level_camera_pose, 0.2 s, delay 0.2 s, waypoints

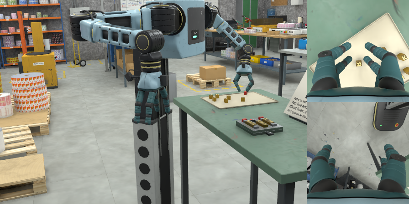R -14 298 1001, 0 100 0, 46 0 89, 112, tips 19 -66 131, 19 66 131, -19 66 131, -19 -66 131. L 479 422 1834, -14 90 -41, -94 0 34, 29, tips 19 22 131, 19 -22 131, -19 -22 131, -19 22 131. Base. Camera 1369, -1 25 97, 100 4 0
R496574500500600500546500589112t500500500i500500500m500500500r500500500 L620606708486590459406500534029t500500500i500500500m500500500r500500500 B500500500

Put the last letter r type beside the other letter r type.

R497575500500600500546500589112 L621607716488590459404500528028r500500499 B499500500
